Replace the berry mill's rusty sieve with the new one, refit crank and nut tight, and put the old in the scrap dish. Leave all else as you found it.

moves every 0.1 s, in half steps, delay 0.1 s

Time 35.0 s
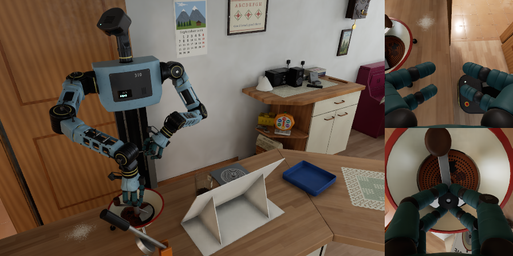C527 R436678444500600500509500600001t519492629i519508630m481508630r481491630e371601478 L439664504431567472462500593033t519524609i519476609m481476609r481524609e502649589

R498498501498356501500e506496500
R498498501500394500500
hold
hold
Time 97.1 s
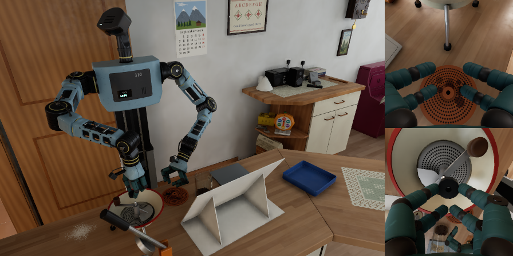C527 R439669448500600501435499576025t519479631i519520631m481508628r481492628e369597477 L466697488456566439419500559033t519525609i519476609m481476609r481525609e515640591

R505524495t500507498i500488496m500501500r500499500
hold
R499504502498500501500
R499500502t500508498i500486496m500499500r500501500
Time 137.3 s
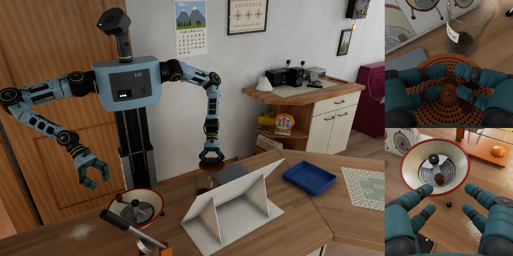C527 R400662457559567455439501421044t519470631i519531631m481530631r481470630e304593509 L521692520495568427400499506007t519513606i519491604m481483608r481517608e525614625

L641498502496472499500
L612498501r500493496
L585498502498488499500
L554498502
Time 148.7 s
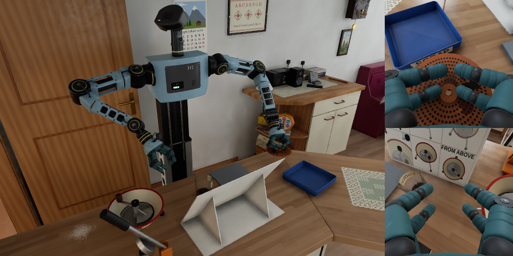C527 R467662482560567457441501419044t519470631i519531631m481530631r481470630e369593531 L615692549511566426401499485007t519514606i519491604m481483608r481517608e594605645

B500502500
Lm500507496 B500503500
B501505500
Lm500508495 B501506500
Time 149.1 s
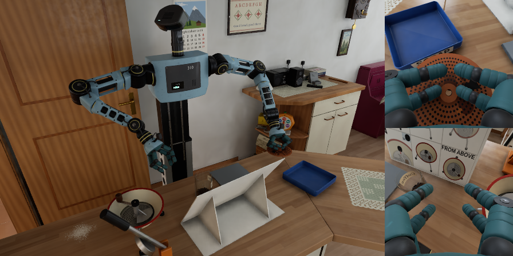C527 R467662482561567457441501419044t519470631i519531631m481530631r481470630e370593532 L615692549511566426401500485007t519514606i519490604m481483608r481517608e595605645

Li500501500 B500508500
B500509501
B500510501
B501510501
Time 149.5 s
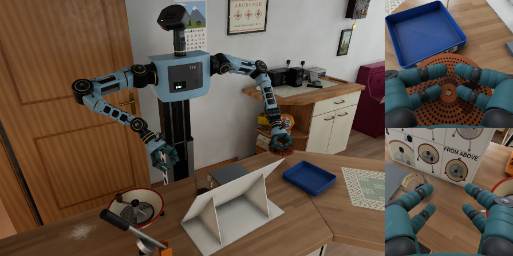C527 R470662483560567457441501419044t519470631i519531631m481530631r481470630e373593533 L618692550511566426401499485007t519514606i519491604m481483608r481517608e598605647

B500511500
Li500499500 B500511500
B500510500
Lm500507496 B501509501
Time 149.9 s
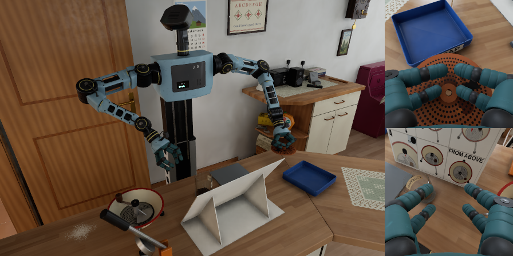C527 R474662485561567457441501419044t519470631i519531631m481530631r481470630e377593534 L623692552511566426401499485007t519514606i519491604m481483608r481517608e602605648

B501509501
Lm500508495 B500508501
Li500501500 B500507500
B500505500
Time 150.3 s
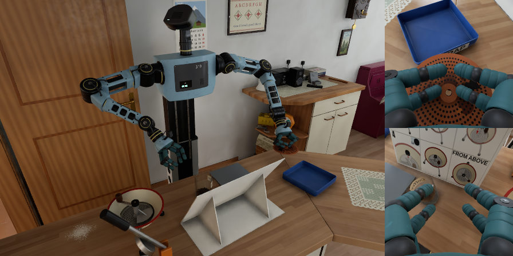C527 R478662486561567457442501419044t519470631i519531631m481530631r481470630e380593535 L626692554511566426401499485008t519514606i519490604m481483608r481517608e605605650

B500503500
hold
B500501500
Li500499500 B500502500
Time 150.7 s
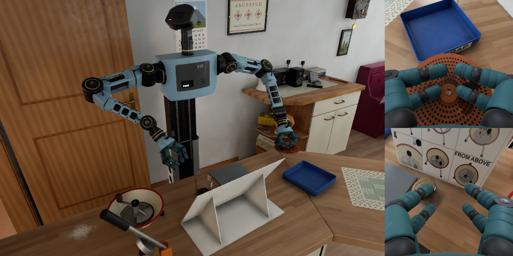C527 R480662487561567457442501419044t519470631i519531631m481530631r481470630e382593536 L628692555511566426401499485007t519514606i519491604m481483608r481517608e607605651

Lm500507496 B501504500
B501505500
B500507500
Lm500508495 B500508501
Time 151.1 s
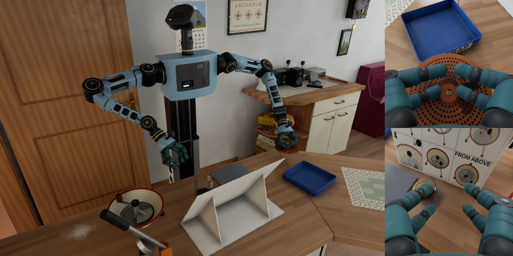C527 R480662487561567457442501419044t519470631i519531631m481530631r481470630e383593536 L628692555511566426401500485007t519514606i519490604m481483608r481517608e608605651

Li500501500 B500509501
B501510501
B500511500
B500511500
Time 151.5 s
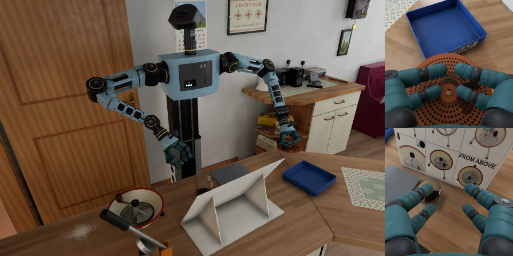C527 R484662488561567457442501419044t519470631i519531631m481530631r481470630e387593538 L632692557511566426401499485007t519514606i519491604m481483608r481517608e611605653

B500511501
Li500499500 B501510501
Lm500507496 B501509501
B500509500
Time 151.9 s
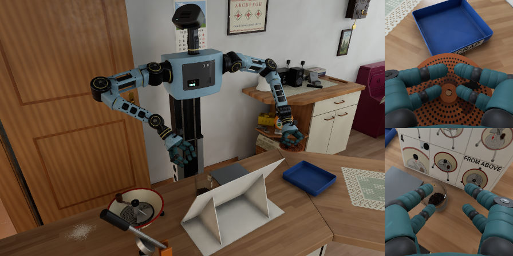C527 R489662490561567457442501419044t519470631i519531631m481530631r481470630e391593539 L637692559511566426401499485007t519514606i519491604m481483608r481517608e615605655

B500508500
Lm500508495 B500506500
Li500501500 B500504501
B500503500
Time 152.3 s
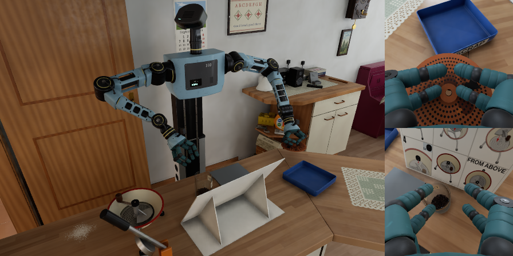C527 R492662491561567457442501419044t519470631i519531631m481530631r481470630e394593540 L640692560511566426401499484008t519514606i519490604m481483608r481517608e618605656

hold
B500501500
B500502501
Li500499500 B500504500
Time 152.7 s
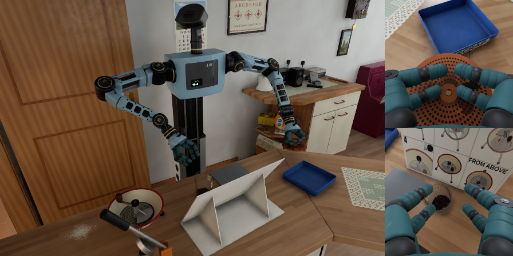C527 R492662492561567457442501419044t519470631i519531631m481530631r481470630e395593541 L640692561511566426401499484007t519514606i519491604m481483608r481517608e619605656

B501506500
Lm500507496 B501507500
B500508501
Lm500508495 B500509501
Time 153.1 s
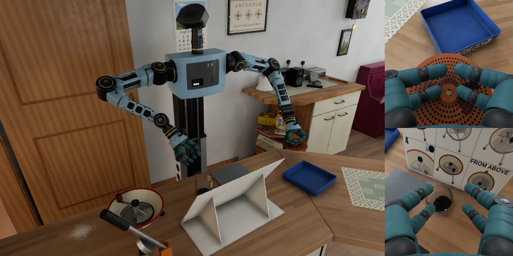C527 R494662492561567457442501419044t519470631i519531631m481530631r481470630e397593541 L642692561511566426401500484007t519514606i519490604m481483608r481517608e621605657

Li500501500 B500510501
B501511500
B500511500
B500511500
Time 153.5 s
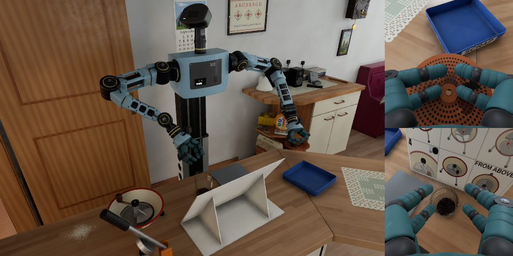C527 R498662494561567457442501418044t519470631i519531631m481530631r481470630e400593543 L646692563512566426401500484007t519514606i519491604m481483608r481517608e625605659

B500510501
Li500499500 B501510501
B501509501
Lm500507496 B500507500
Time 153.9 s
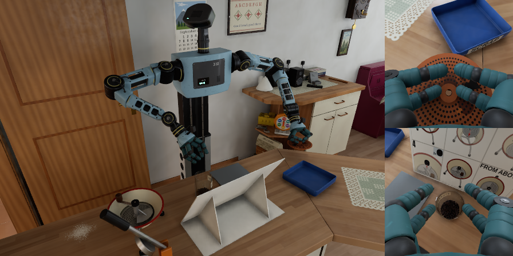C527 R503662496561567457442501418044t519470631i519531631m481530631r481470630e405593544 L650692565512566426401499484007t519514606i519491604m481483608r481517608e628605661

B500505500
Lm500508495 B500504500
Li500501500 B500503500
B500502500
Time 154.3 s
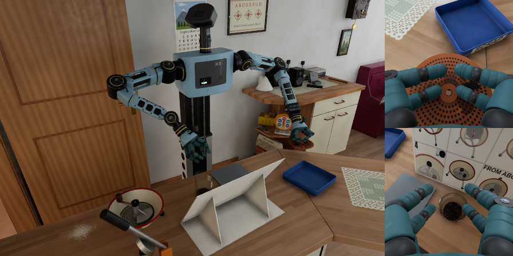C527 R505662497561567458442501418044t519470631i519531631m481530631r481470630e407593545 L653692566512566426401499484008t519514606i519490604m481483608r481517608e631605662

B500504500
B501508501
B501511501
Li500499500 B500509501
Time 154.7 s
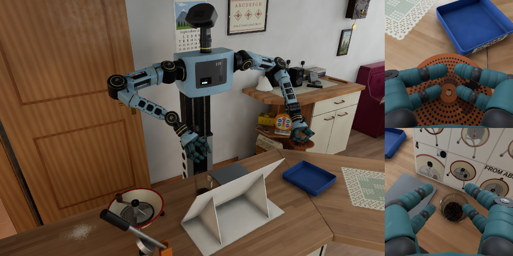C527 R506662497561567458442501418044t519470631i519531631m481530631r481470630e409593546 L654692567512566426401500484007t519514606i519491604m481483608r481517608e632605663

hold
Lm500507496
hold
hold
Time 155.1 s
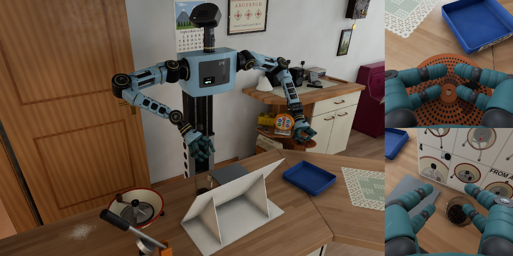C527 R510662499561567458443500418044t519470631i519531631m481530631r481470630e411593547 L657693569512566426401499484007t519514606i519490604m481483608r481517608e634605664

Li500501500m500508495
hold
hold
hold
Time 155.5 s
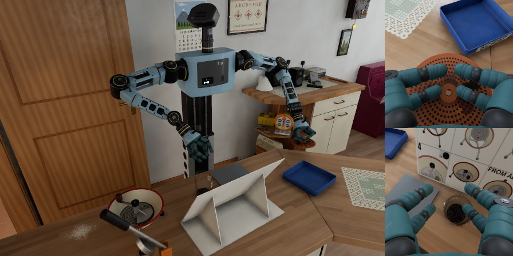C527 R509662498561567458443501418044t519470631i519531631m481530631r481470630e411593547 L656692568512566426401500484007t519514606i519491604m481483608r481517608e634605664

hold
Li500499500
hold
Lm500507496
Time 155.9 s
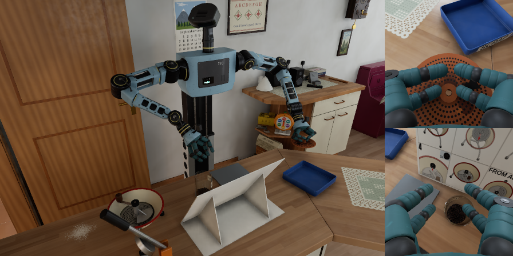C527 R509662498561567458443501418044t519470631i519531631m481530631r481470630e411593547 L656692568512566426401499484007t519514606i519491604m481483608r481517608e634605664

hold
hold
L494498487i500501500m500508495
L489500459
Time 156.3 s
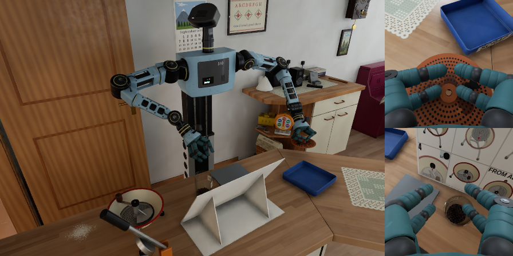C527 R509662498561567458443501418044t519470631i519531631m481530631r481470630e411593547 L656692568512566426401499484008t519514606i519490604m481483608r481517608e634605664

L481500422
L475500389
L468500362
L463500346i500499500
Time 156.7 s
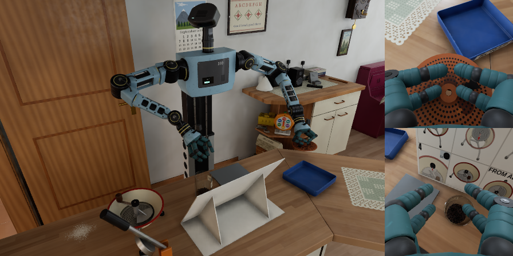C527 R509662499561567458443501418044t519470631i519531631m481530631r481470630e411593547 L655693559512566426401500483007t519514606i519491604m481483608r481517608e633613661

L460500339502498499500
L458498335m500507496
L460500341
L463504351
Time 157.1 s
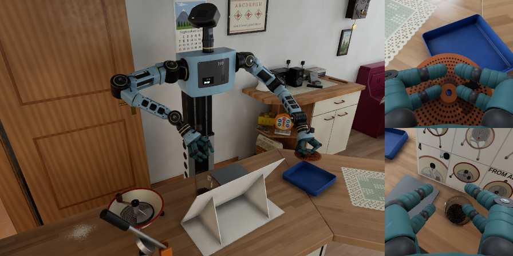C527 R509662498561567458443501418044t519470631i519531631m481530631r481470630e411593547 L650694534512567427401499483007t519514606i519490604m481483608r481517608e627631644

L468514380i500501500m500508495
L478528415
L485528452
L493520481
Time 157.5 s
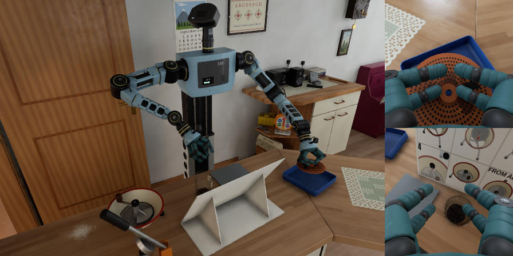C527 R509662498561567458443501418044t519470631i519531631m481530631r481470630e411593547 L645696512512567427401500483007t519514606i519491604m481483608r481517608e621637624

hold
L501502502i500499500
Lm500507496
hold
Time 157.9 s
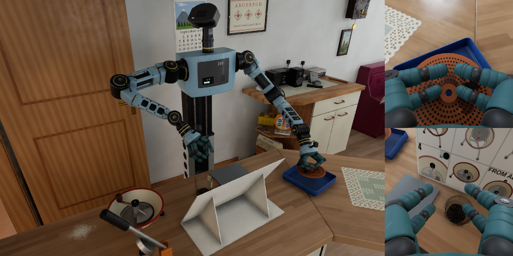C527 R509662498561567458443501418044t519470631i519531631m481530631r481470630e411592547 L644699510513567427401500483007t519514606i519491604m481483608r481517608e619638621

hold
hold
L499522504i500501500m500508495
L501548504
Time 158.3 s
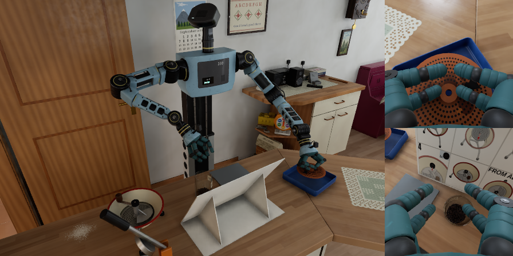C527 R509662498561567458443501418044t519470631i519531631m481530631r481470630e411593547 L644699509513567427402500483008t519514606i519490604m481483608r481517608e619638620

L501564504
L501564502
L499554502
L499540504i500499500
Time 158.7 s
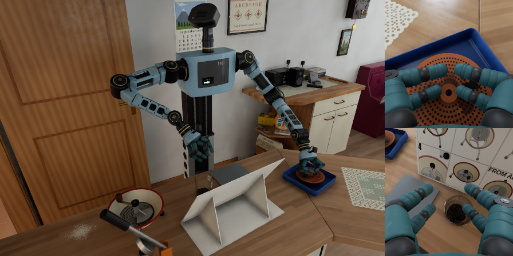C527 R509662498561567458443501418044t519470631i519531631m481530631r481470630e411593547 L644707509512567427401500483007t519514606i519491604m481483608r481517608e616638616

L499524504t500502500i500496501m500504497r500496497
Lt500507502i500490504m500498500r500502500
Lt500510503i500486505m500493501r500506501
Lm500492501r500507501
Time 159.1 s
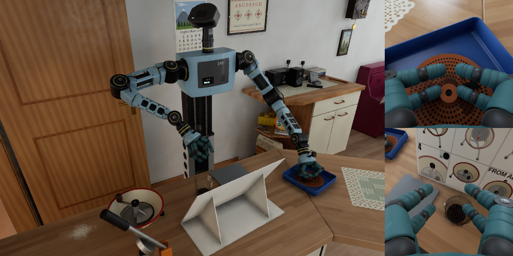C527 R509662498561567458443501418044t519470631i519531631m481530631r481470630e411592547 L644712509513567427401500483012t519516607i519488605m481483608r481518608e615638613

Li500492502m500493501r500506501
Lm500496501
Lt500501500
Lr500502501
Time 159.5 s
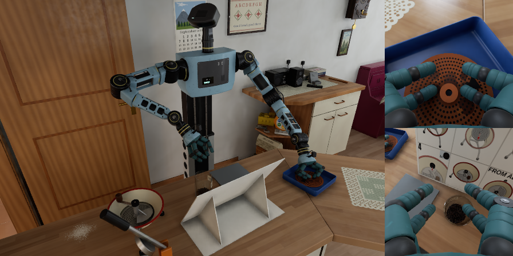C527 R509662498561567458443501418044t519470631i519531631m481530631r481470630e411593547 L644713509513567427402500483032t519524609i519476609m481476609r481524609e615638613

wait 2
L499474504
L499450513t500503503i500497503m500495504r500505504
L500422533t500510508i500490508m500489508r500511508
L504408561m500491508r500509508
L504406592r500506505e541486626
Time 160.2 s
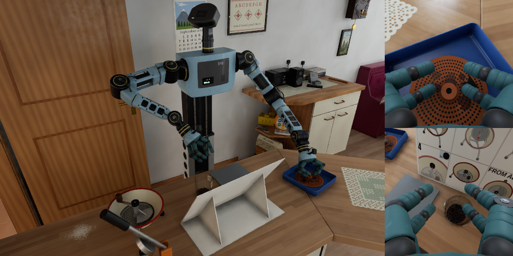C527 R509662498561567458443501418044t519470631i519531631m481530631r481470630e411593547 L644707511513567427402500483038t519527612i519473612m481472612r481528612e617638618

L502410615m500497502
L501420620
L501432612
L499446589
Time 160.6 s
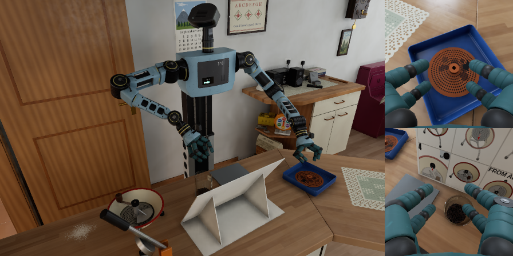C527 R509662498561567458443501418044t519470631i519531631m481530631r481470630e411593547 L645693527514567427402500482052t519534617i519466617m481466617r481534617e624635639

L498462565
L498476540500502500500
hold
hold
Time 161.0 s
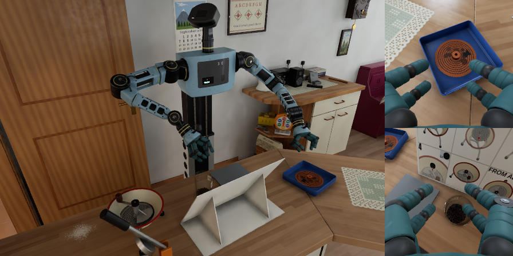C527 R509662498561567458443501418044t519470631i519531631m481530631r481470630e411593547 L645686539513567427402500482052t519534617i519466617m481465617r481534617e627628652

hold
hold
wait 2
L501500504
hold
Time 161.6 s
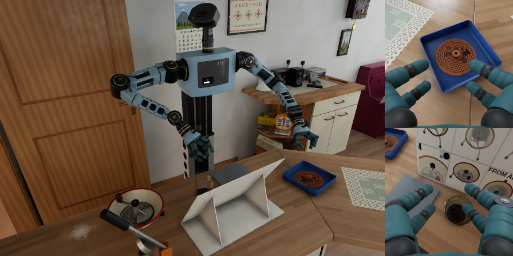C527 R509662498561567458443501418044t519470631i519531631m481530631r481470630e411593547 L645685540513567427401500483052t519534617i519466617m481465617r481534617e628627653

hold
hold
hold
hold
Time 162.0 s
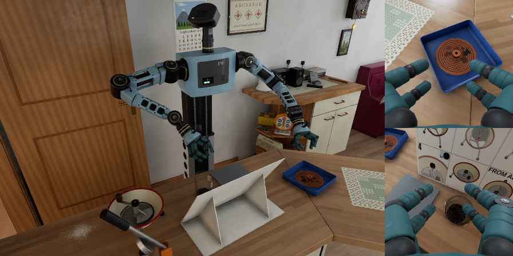C527 R509662498561567458443501418044t519470631i519531631m481530631r481470630e411593547 L645685540513567427401500483052t519534617i519466617m481465617r481534617e628626653

hold
hold
hold
hold
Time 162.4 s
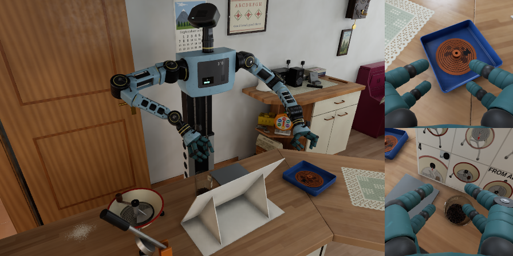C527 R509662498561567458443501418044t519470631i519531631m481530631r481470630e411593547 L645685540513567427401500483052t519534617i519466617m481465617r481534617e628626653

done
